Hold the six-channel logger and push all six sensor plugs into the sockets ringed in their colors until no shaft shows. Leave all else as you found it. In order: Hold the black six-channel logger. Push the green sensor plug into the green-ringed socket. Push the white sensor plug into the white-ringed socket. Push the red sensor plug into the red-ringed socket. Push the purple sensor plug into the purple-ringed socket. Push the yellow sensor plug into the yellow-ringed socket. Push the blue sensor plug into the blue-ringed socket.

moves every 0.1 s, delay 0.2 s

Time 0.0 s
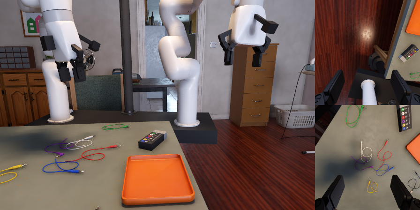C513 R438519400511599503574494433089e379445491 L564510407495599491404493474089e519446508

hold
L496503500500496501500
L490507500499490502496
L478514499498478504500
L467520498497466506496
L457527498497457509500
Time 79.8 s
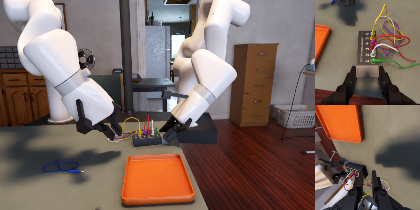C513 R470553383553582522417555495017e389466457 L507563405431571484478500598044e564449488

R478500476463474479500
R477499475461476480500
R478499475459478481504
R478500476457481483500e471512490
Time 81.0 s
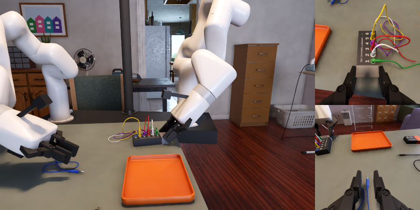C513 R449556359590542494493500400025e361477446 L507563405431571484478500598044e564449488

hold
R500504500500499500497
R501508500
R501515500500499500493
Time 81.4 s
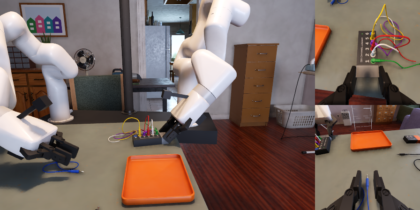C513 R449557359590542493493500400025e360477446 L507563405431571484478500598044e563449488

R501516500500500500493
R500514500
R500509500
hold
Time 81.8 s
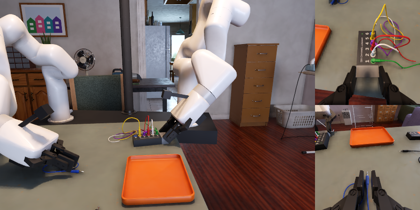C513 R449562358590542494494500400015e361480444 L507563405431571484478500598044e564449488

hold
hold
R500500501500500500485
hold
hold
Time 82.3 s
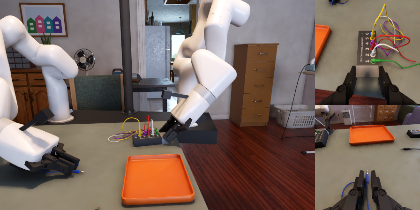C513 R449564358590542494494500400015e361481444 L507563405431571484478500598044e564449488

hold
hold
hold
hold
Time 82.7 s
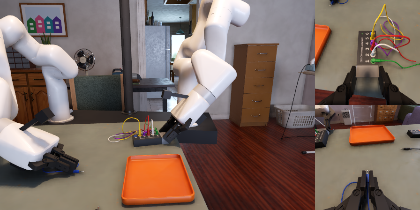C513 R449564359590542494494500400006e360481444 L507563405431571484478500598044e564449488

hold
R500495500
R501489500502500501500
R504478503510503503500
R508471507520506506500
R513470513531510510500
R515474516538514514500
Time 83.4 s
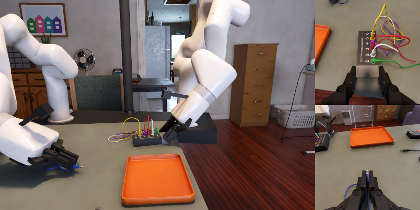C513 R449561359590543495493502400006e362478445 L507563405431571484478500598044e564449488

R518479519541518516500
R519481520541521518500
R520485522539523519500
R520486523538524520500
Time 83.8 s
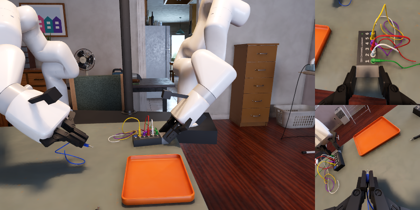C513 R455549365580559505470547417006e372468452 L507563405431571484478500598044e563449488

R521487523535526521500
R520490523534527523500
R521492525532529524500
R522494527530530526500
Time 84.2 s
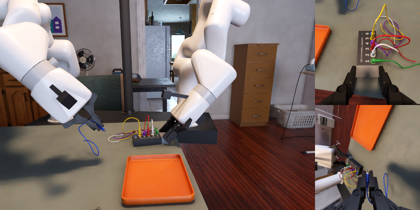C513 R463543375564575516433565465006e382464457 L507563405431571484478500598044e564449488

R523498531527531527500
R525504533524532528500
R524515536520531527500
R522523534516527524500
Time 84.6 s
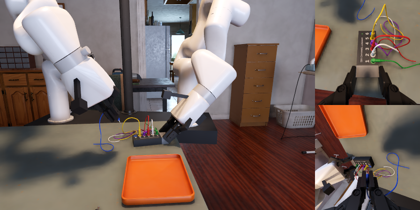C513 R472540386544586526411539522006e392465460 L507563405431571484478500598044e564449488

R514529524511518516500
R506527510505508507500
R500520500
R501513501
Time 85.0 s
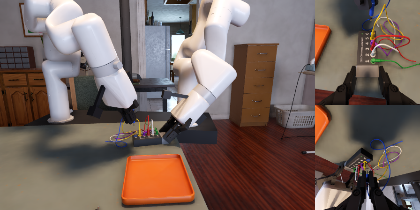C513 R480548399526591534419501558006e402469462 L507563405431571484478500598044e563449488

R501507502
R500503500
hold
hold
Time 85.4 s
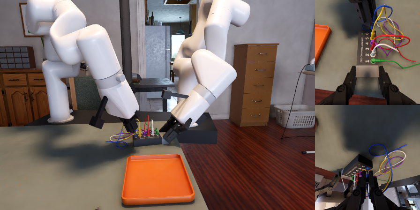C513 R480554399525591534420500560006e403470461 L507563405431571484478500598044e564449488

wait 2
R500501500
R500502500
R500504500
R500506501
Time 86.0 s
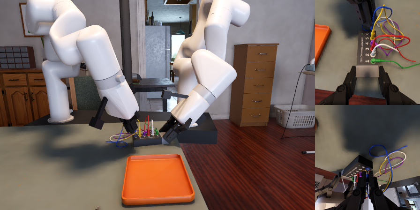C513 R480555399525591534420500560006e403470461 L507563405431571484478500598044e564449488

R499506501
R499507500
R499507501
R499508501
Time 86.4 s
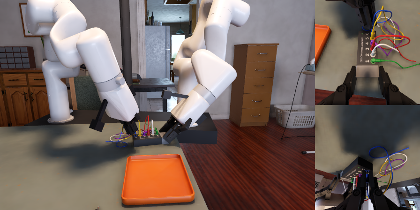C513 R480556399526590534420500560006e403471461 L507563405431571484478500597044e564449488

R498508501
R498509502
R498510502
R497511502
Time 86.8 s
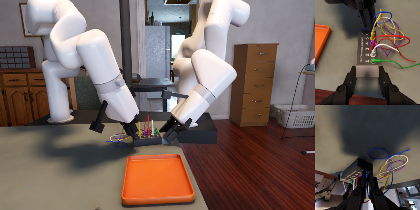C513 R480557399526590534420501560006e403471460 L507563405431571484478500597044e564449488

hold
R498507502
R499504501
R500501500
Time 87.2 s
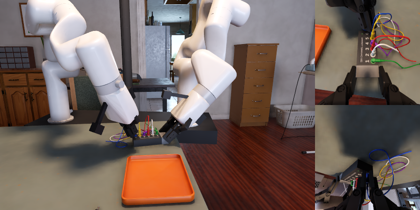C513 R480558399526590534420501560006e403471460 L507563405431571484478500598044e564449488

R500500499
hold
hold
R500500500500500500510 L500500500500500500516
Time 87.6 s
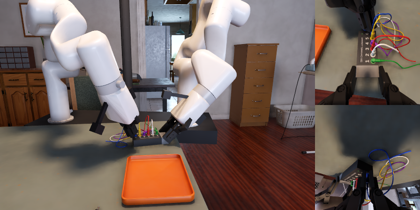C513 R480558399525590534420500560006e403471460 L507563405431571484478500597044e564449488

R500500500500500500506
hold
hold
R500500500
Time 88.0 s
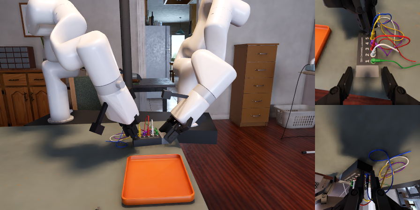C513 R480558399525590534420500560012e403471460 L507563405431571484478500597061e564449488

R499499499 L501497500
R498498497 L503494500
R496495494 L505488501
R493493492499501500510 L507483501
R486485488495502499500 L516473502498497495500
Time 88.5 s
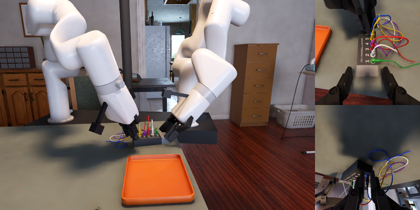C513 R480558399525590534420500560012e403471460 L507562405431571484478500597061e563449489

R479476485489504498530 L527465501496494489500
R471464484480507497500 L536460501494490484500
R466459484474509497515 L540460500493489481500
R470463489476508497500 L535468501493490483500
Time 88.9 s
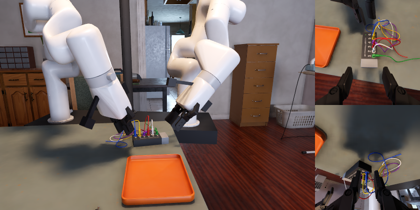C513 R474552394527592527422505562035e400467463 L513552406437575479474505596061e562449504

R479475492483505498500 L524479500496493487500
R490491498492502499500 L512491500
L504495499499499497500
R500498499499501500500
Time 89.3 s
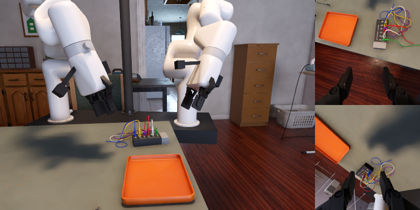C513 R463538388533594496429528565050e390452478 L527539406459584465464520591061e554453526

L500500500500500500500
hold
R500500500 L500500500
hold
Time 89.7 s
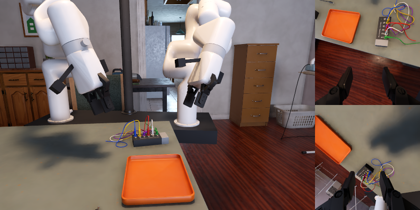C513 R462537388534594493430530565050e389451480 L528538406462585464463521591061e552453527

hold
hold
hold
hold
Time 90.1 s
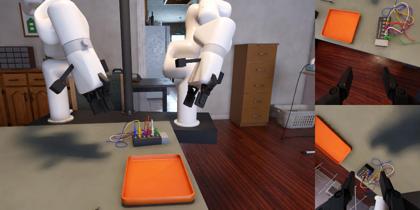C513 R462537388534594493430530565050e389451480 L528538406461585465463521591061e552453527

hold
hold
hold
hold
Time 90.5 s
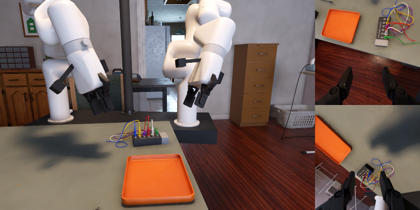C513 R462537388534594493430530565050e389451480 L528538406461585465463521591061e552453527

done
